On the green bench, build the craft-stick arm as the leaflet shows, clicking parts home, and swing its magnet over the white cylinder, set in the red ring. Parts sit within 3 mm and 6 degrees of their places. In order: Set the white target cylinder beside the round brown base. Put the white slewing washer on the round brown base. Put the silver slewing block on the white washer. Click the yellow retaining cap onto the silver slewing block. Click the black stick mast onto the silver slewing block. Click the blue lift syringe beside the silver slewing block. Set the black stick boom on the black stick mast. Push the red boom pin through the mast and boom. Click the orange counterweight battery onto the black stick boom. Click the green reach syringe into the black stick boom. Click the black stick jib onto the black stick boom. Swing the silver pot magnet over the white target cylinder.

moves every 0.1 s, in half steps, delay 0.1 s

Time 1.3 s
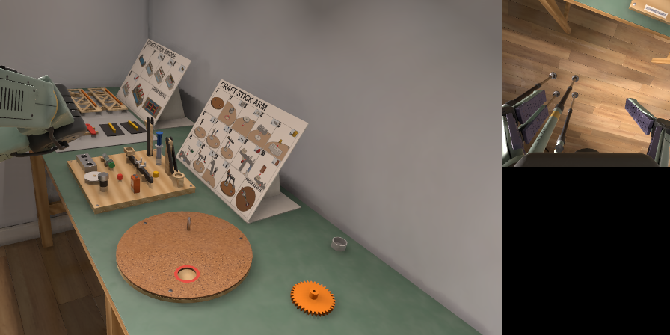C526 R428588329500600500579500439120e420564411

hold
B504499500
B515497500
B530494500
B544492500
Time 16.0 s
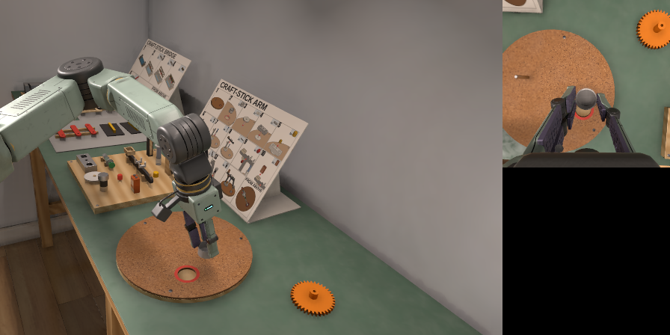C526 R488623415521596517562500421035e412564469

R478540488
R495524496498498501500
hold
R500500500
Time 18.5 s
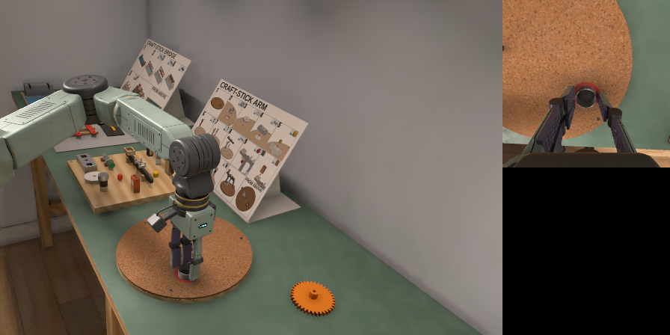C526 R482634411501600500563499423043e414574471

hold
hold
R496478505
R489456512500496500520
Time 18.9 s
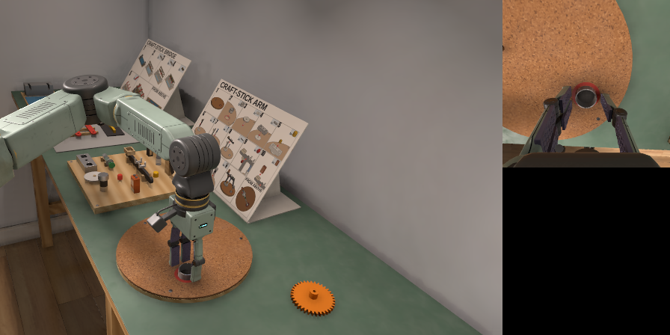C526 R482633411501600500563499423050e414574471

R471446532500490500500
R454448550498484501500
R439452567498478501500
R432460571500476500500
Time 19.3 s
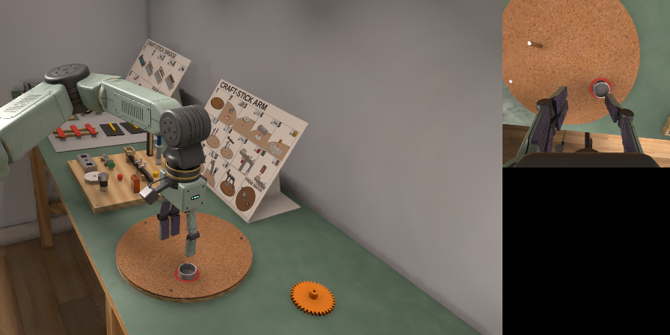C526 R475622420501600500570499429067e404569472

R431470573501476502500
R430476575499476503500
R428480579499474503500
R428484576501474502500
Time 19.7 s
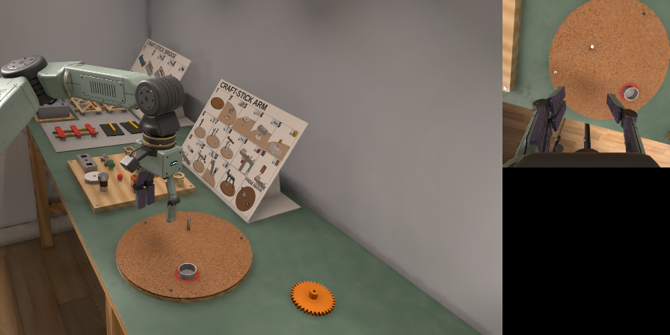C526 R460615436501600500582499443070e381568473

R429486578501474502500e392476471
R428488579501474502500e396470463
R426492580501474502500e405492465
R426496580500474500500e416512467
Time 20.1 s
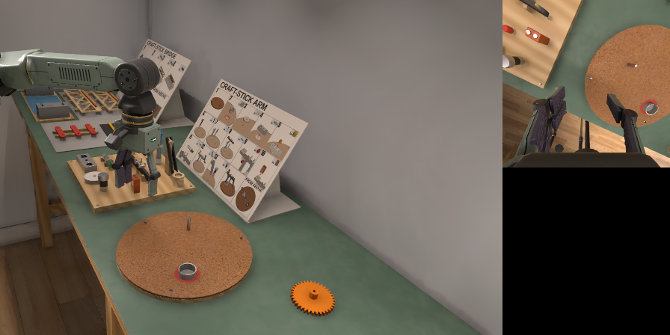C526 R445613452501600500591499459070e359566468

R427500578500476500500
R428504576501474502500e432492459
R428510576501474502500e438478454
R429512578501474502500e447488461
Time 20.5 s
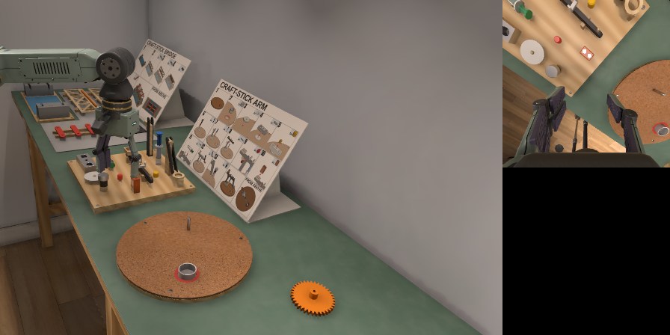C526 R429613469501600500597499478070e342567460

R428520579501474502500e456508469
R430528575501476502500e462520475
R436540569501478502500e467524479
R443550562500480500500
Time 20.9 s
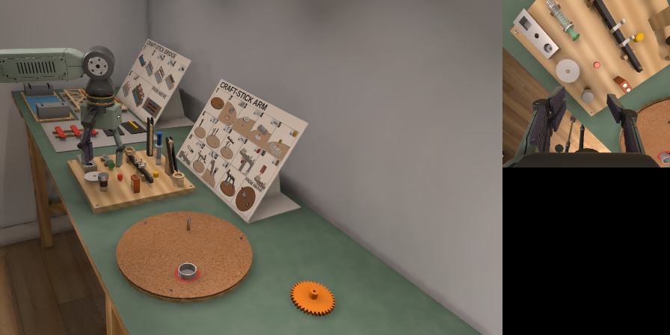C526 R414618485500600500600500496070e331568453

R457552548500484500500
R476542528501490502500
R490524514
R498508504
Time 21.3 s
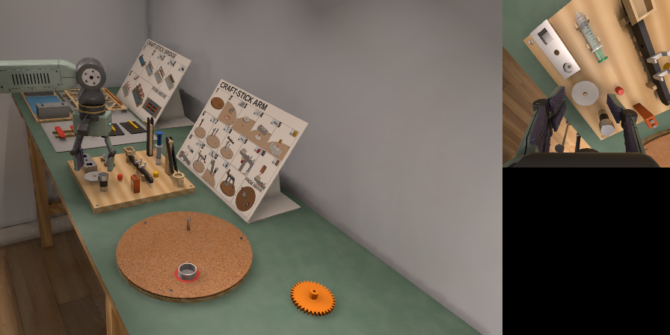C526 R406628494500600499600500506070e327574451

hold
hold
hold
R499510496
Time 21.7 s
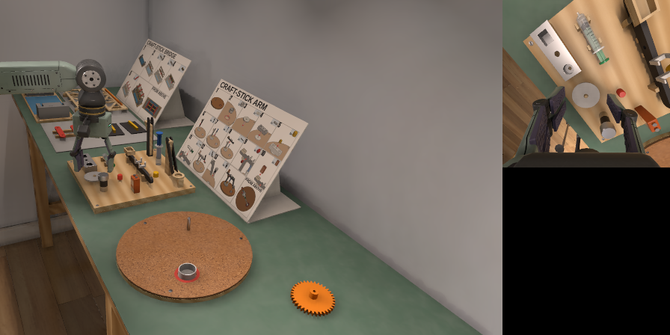C526 R406628494500600500600500506070e327574451

R500520493
R501524494
R501520497
R500512500
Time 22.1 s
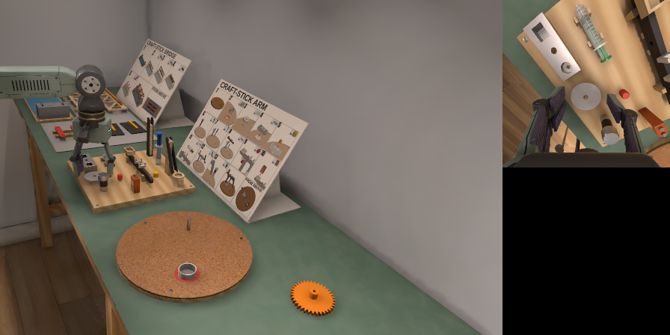C526 R406632493500600500600500506070e327575451

R500504500
hold
hold
R500500500500500500474
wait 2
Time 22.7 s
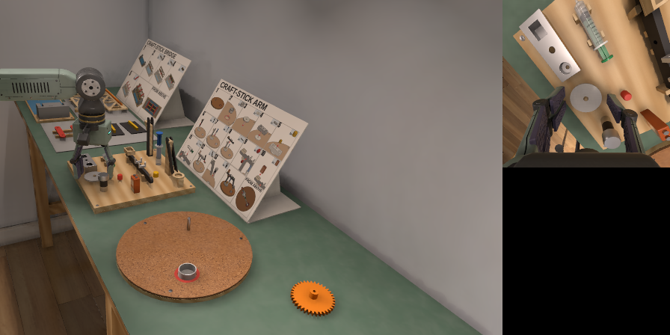C526 R406633493500600500600500506070e327576451

hold
hold
hold
R500498500
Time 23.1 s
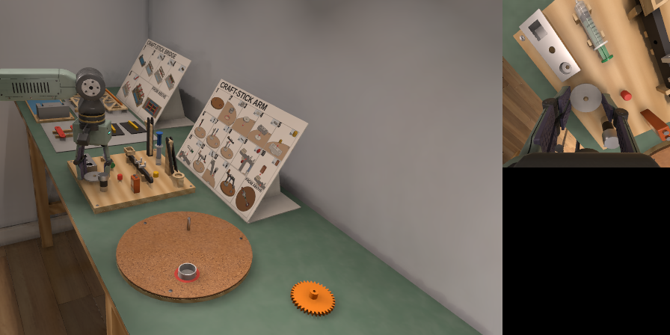C526 R406633493500600500600500506052e327576451

R500484500
R500470500
R500466500
R500470500
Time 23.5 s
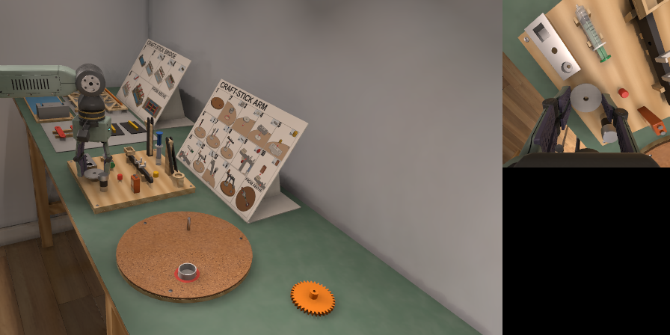C526 R406629493500600500600500506052e327575450

R500480500
hold
hold
hold
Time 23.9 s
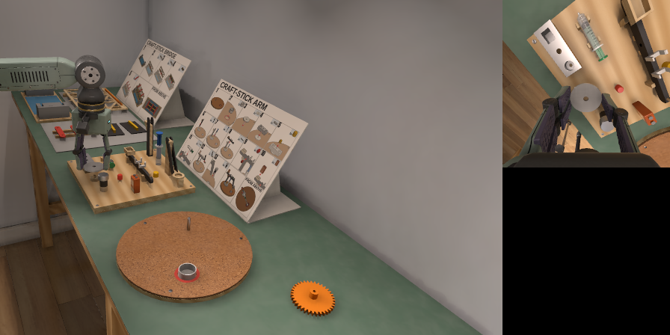C526 R406625493500600500600500506052e327573450

R508482494
R523462487500498500500
R549454470500494500500
R574460456500492500500
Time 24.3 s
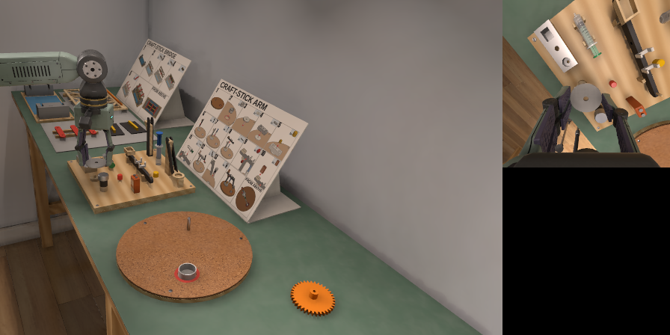C526 R409620491500600500600500507052e328570451

R592468446500492500500
R597478440499490498500
R595488441499490498500
R597492440499490498500
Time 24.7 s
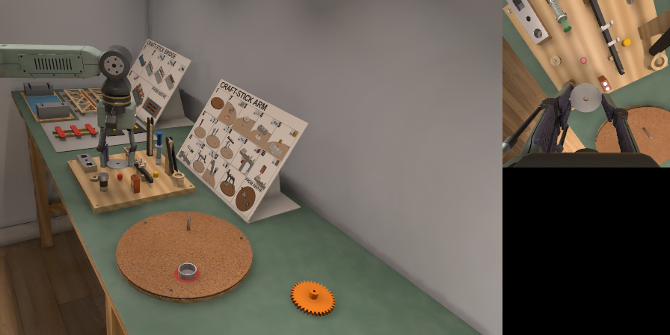C526 R428614480500600500599500514052e339564458

R597498440499490498500
R599502439499490498500
R595506441499490498500
R600508441499490498500
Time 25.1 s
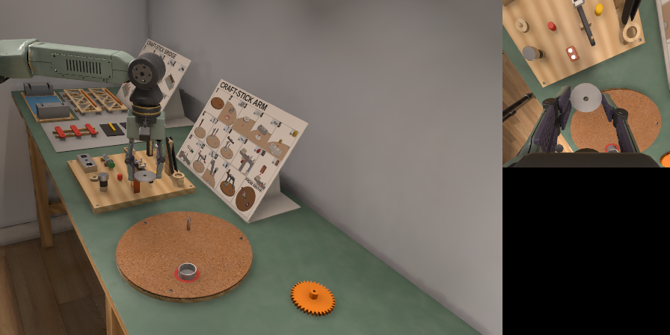C526 R449614467500600500598500521052e357559465

R598514442500490500500
R595518441500490500500e603506521
R584526449501490497500e593528520
R572532457499492498500e578532516
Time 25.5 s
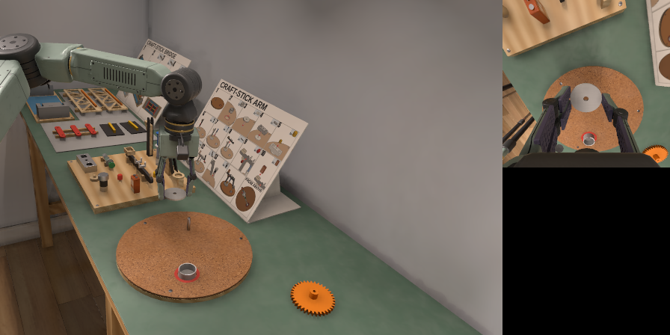C526 R470617454499600500596501529052e378557470

R543536474e550522507
R518536488
R503522498501500497500
R500508500
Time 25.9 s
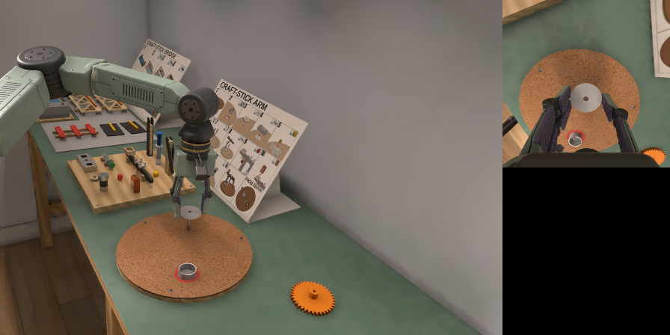C526 R478624449500600499595500531052e390562472

hold
hold
R500512500
R500524500
R500520500
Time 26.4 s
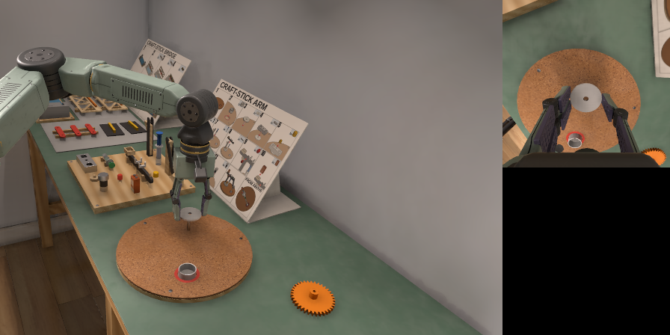C526 R478626449500600499595500531052e390563472

hold
hold
hold
R500518500
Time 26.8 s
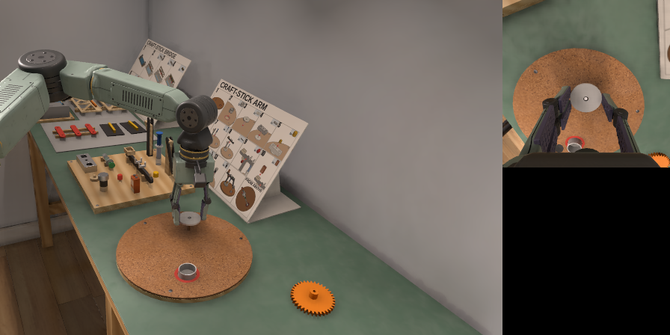C526 R478628449500600500595500531052e390564472

R500536500
R500540500
R502530499
R502516499
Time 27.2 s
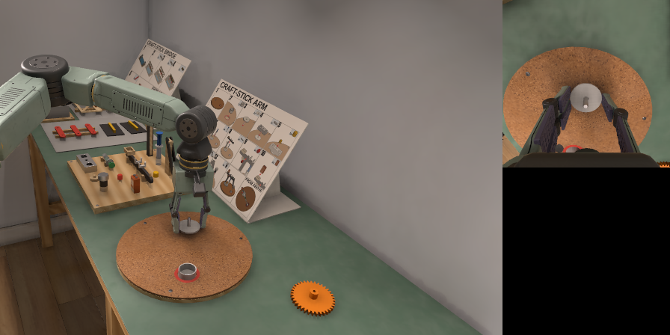C526 R478635449500600499595500531052e390567473

hold
hold
R500502500500500500515
hold
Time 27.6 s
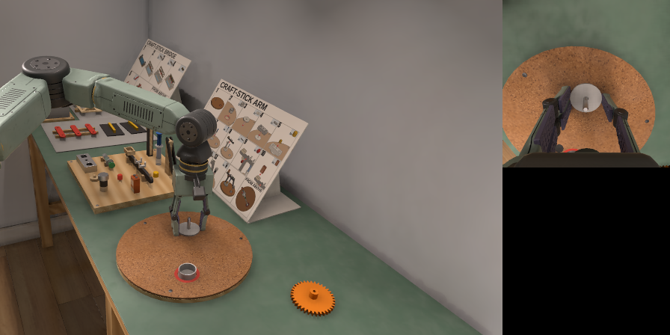C526 R478636449500600500595500531052e391568473

hold
hold
hold
hold
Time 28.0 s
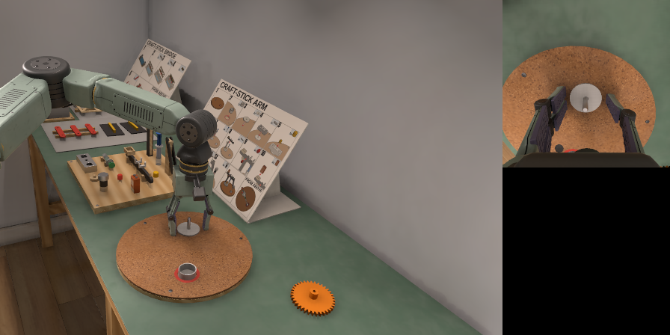C526 R478636449500600500595500531067e391568473

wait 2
R487482509500498500500
R473464520500496500483
R449450539500494500500
R431450551500492500500
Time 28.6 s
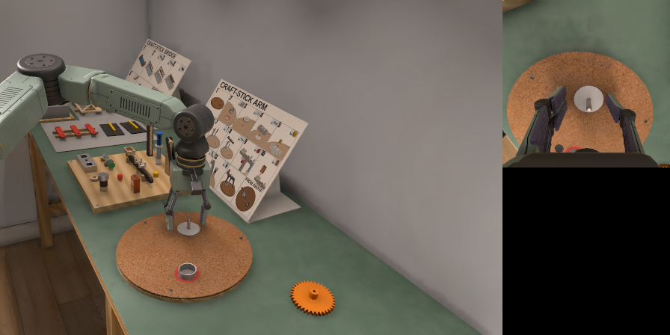C526 R475632451500600500594500533067e387566473

R418456561500492500500
R413462565500490500500
R412470566500490500500
R408474568501490502500
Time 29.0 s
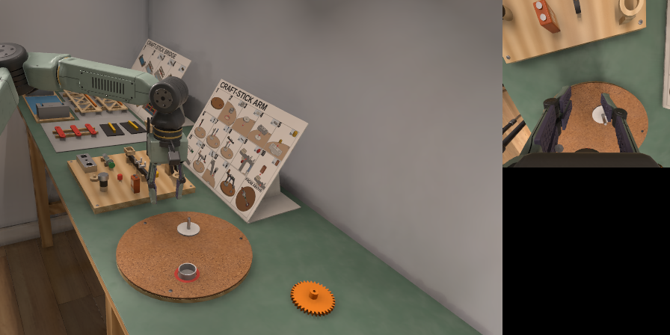C526 R458623464501600500592499538050e368563470

R407480569499490503500
R408486568499490503500
R408492568500488500500
R407496569500488500500
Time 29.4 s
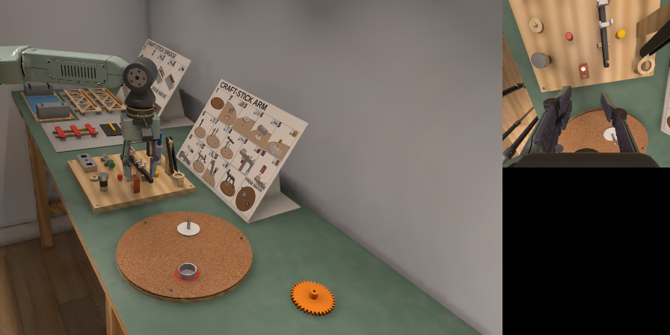C526 R439618478500600500589500545050e350563463

R408500568501490502500
R408506568501490502500
R406512568501490502500
R409518565501490502500
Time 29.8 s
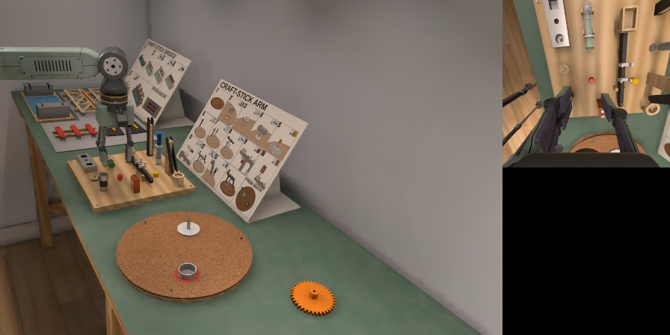C526 R419618493501600500585500552050e337566456

R413524565501490502500
R417530563501490502500
R431534551501492502500
R452530537501494502500
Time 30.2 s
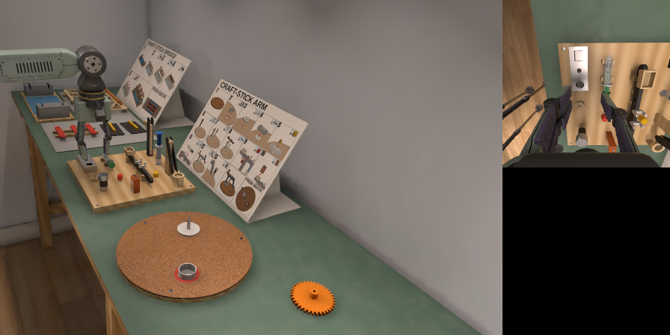C526 R400623507500600499581500558050e329570451

R479516519
R493506507
hold
hold
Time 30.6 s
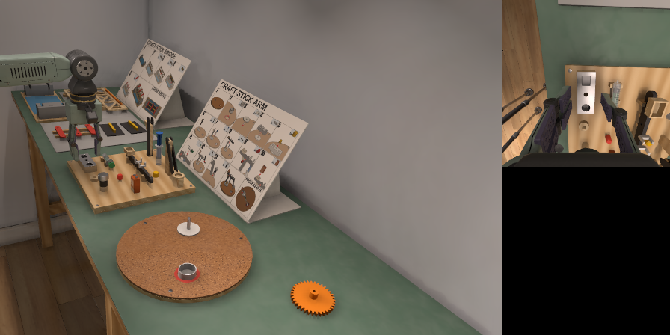C526 R393627512500600500580500560050e328572451

R500512500502500499494
R500526500
R500532500
R500526500
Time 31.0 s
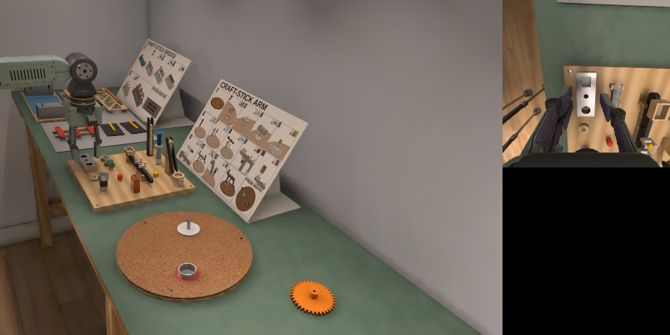C526 R393629512500600500580500560044e327574450

R500514500
hold
hold
hold
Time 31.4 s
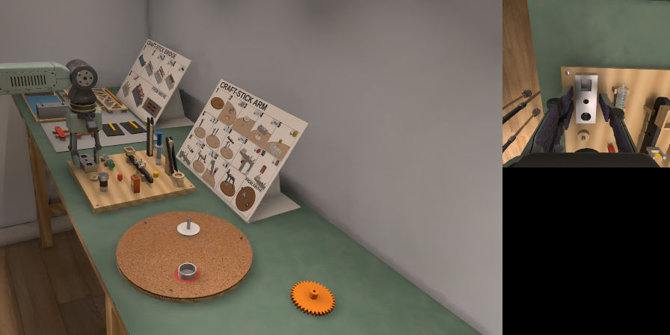C526 R393633512500600501580500560044e327576450

R500500500500500500480
hold
hold
hold
hold
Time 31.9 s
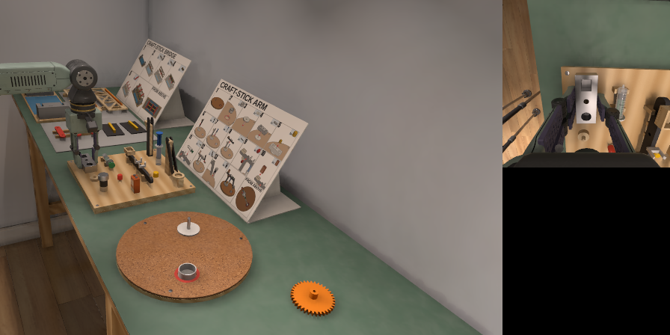C526 R393633512500600501580500560034e327576450

hold
R500492500
R500476500
R500466500
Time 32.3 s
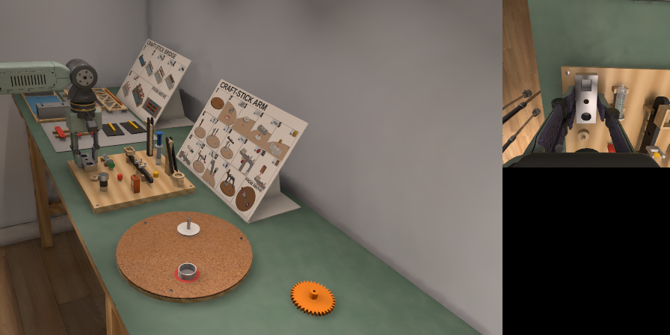C526 R393632512500600501580500560034e327575450

R500464500
R500474500
R500486500
hold
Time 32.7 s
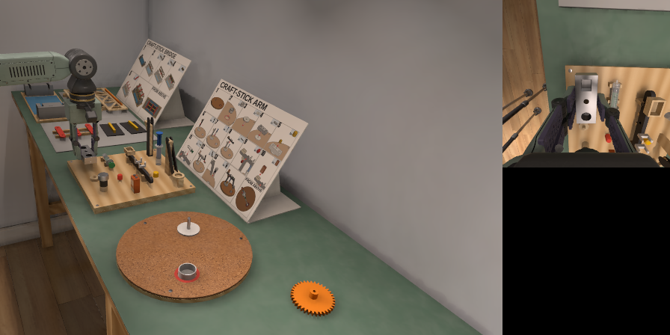C526 R393626512500600501580499560034e327572450

hold
hold
R516488487500506500500
R534478475500512500500
R554468459500518500500
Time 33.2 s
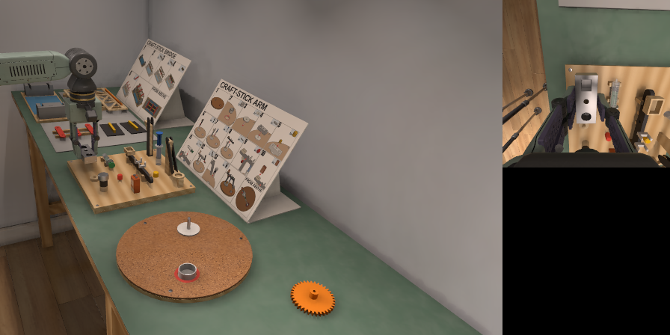C526 R394625511500600500581499559034e327571450

R571466448498522501500
R583468440498524501500
R586472438500526500500
R587476435500526500500
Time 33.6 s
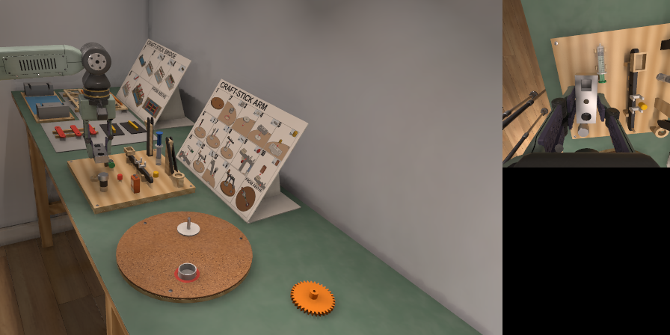C526 R408618501500600500589500546034e332567453

R587482435499526498500
R587486435499528498500
R585488436499528498500
R587490435500528500500
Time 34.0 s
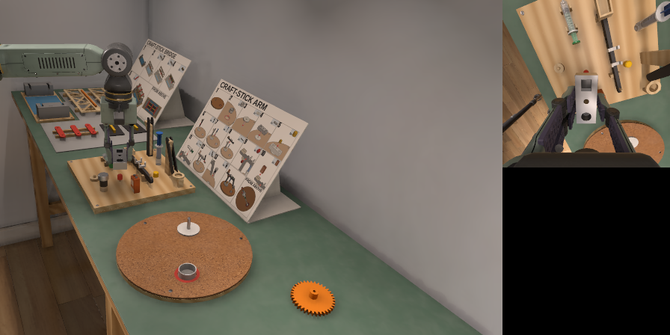C526 R427614487500600501596500528034e342564459

R586494438500526500500
R589498436499526498500
R587500435499528498500
R585502436500528500500
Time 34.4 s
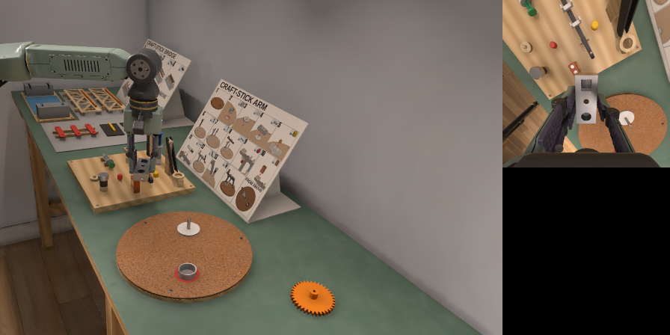C526 R446613473500600501600500508034e356562466

R587506435500528500500
R588512437499526498500
R586516438499526498500
R576522445500524500500
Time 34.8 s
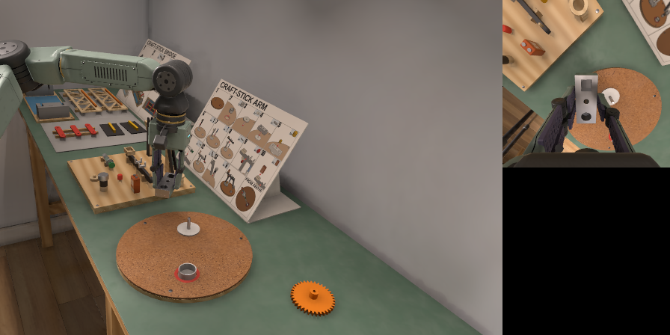C526 R464614459500600501599500488034e375561471

R561528455500518500500
R536534474499510498500
R514534488
R503522498499502498500
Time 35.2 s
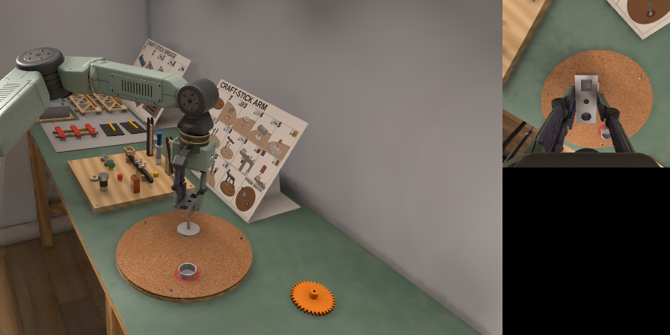C526 R477620450499600500597501474034e390563472

hold
hold
hold
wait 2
R497500499
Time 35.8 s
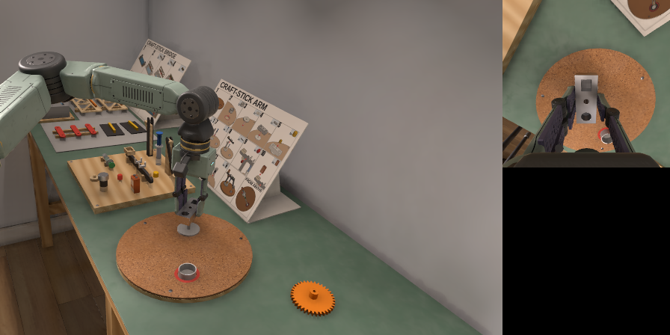C526 R478623449500600500596500474034e390565473

hold
hold
R500498500
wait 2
R502502499
R503504501
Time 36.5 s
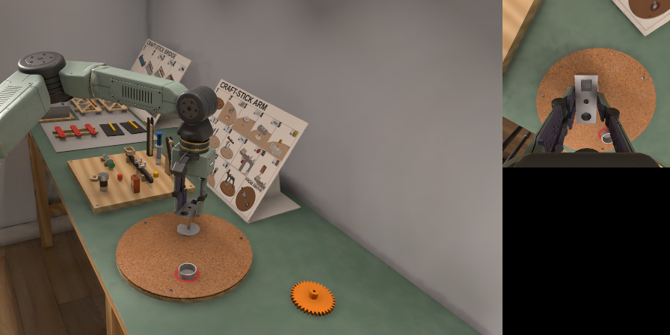C526 R477623449500600500596500474034e390565473

R503504501
hold
hold
hold
R500508500
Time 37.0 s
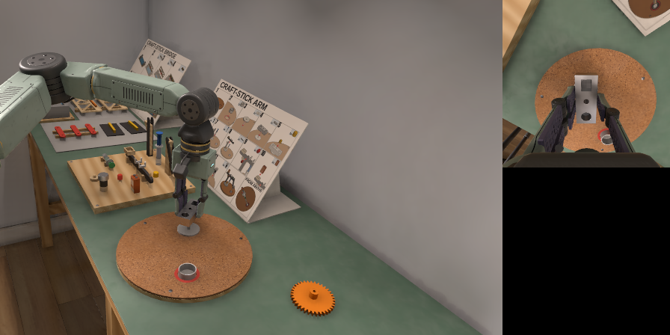C526 R478624449500600500596500474034e390565473

R500516500
R500512500
R500504500
hold
